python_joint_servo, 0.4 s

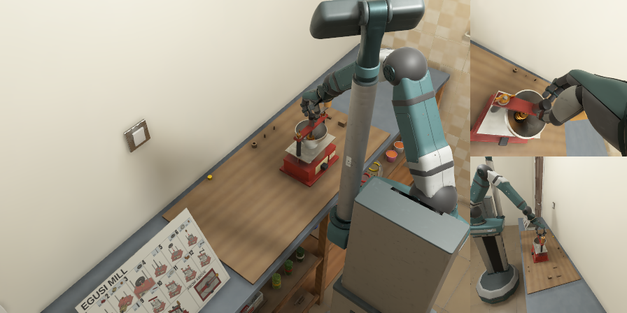R joints -66 27 108 8 -3, 281 531 271, 3 -2 -100, 36 93 -1, 29, tips 14 24 124, 24 67 124, 5 69 125. Torso joints 739. Base. Camera -793 -190 1378, 48 51 -71, 67 -74 -8
arm.servo_j([-1.154, 0.475, 1.887, 0.146, -0.055])
arm.gripper.move(0.029)
arm.move_thumb(0.014, 0.024, 0.124)
arm.move_index(0.024, 0.067, 0.124)
arm.move_middle(0.005, 0.069, 0.125)
torso.move(0.739)
base.move(0.000, 0.000, 0.000)

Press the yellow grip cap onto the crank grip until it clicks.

arm.servo_j([-1.153, 0.462, 1.884, 0.162, -0.055])
arm.gripper.move(0.036)
arm.move_thumb(0.015, 0.021, 0.124)
arm.move_index(0.024, 0.072, 0.125)
arm.move_middle(0.006, 0.072, 0.125)
